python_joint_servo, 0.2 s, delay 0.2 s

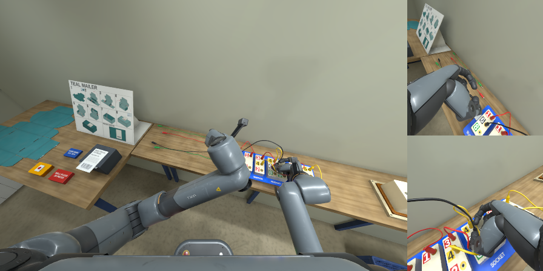R joints -31 13 -4 132 -7 -55 91, 449 -337 71, 59 40 -70, 42 -89 -15, 6, tips 18 31 107, 25 63 109, 6 44 74, -13 40 65. L joints 26 5 -59 117 -20 -103 129, 484 -89 206, 46 -56 -69, -64 -75 18, 7, tips 17 -30 107, 25 -63 109, 6 -43 75, -13 -41 67. Torso joints 718. Base. Head 0 48. Camera 129 -1 622, 67 0 -74, 0 -100 0
right.servo_j([-0.532, 0.230, -0.064, 2.302, -0.121, -0.959, 1.593])
right.gripper.move(0.006)
right.move_thumb(0.018, 0.031, 0.107)
right.move_index(0.025, 0.063, 0.109)
right.move_middle(0.006, 0.044, 0.074)
right.move_ring(-0.013, 0.040, 0.065)
left.servo_j([0.448, 0.094, -1.026, 2.040, -0.357, -1.800, 2.249])
left.gripper.move(0.007)
left.move_thumb(0.017, -0.030, 0.107)
left.move_index(0.025, -0.063, 0.109)
left.move_middle(0.006, -0.043, 0.075)
left.move_ring(-0.013, -0.041, 0.067)
torso.move(0.718)
base.move(0.000, 0.000, 0.000)
head.move(-0.002, 0.836)

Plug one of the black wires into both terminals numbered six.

right.servo_j([-0.532, 0.230, -0.065, 2.305, -0.119, -0.961, 1.593])
right.gripper.move(0.001)
right.move_thumb(0.017, 0.035, 0.107)
right.move_index(0.025, 0.059, 0.109)
right.move_middle(0.006, 0.044, 0.075)
right.move_ring(-0.013, 0.040, 0.067)
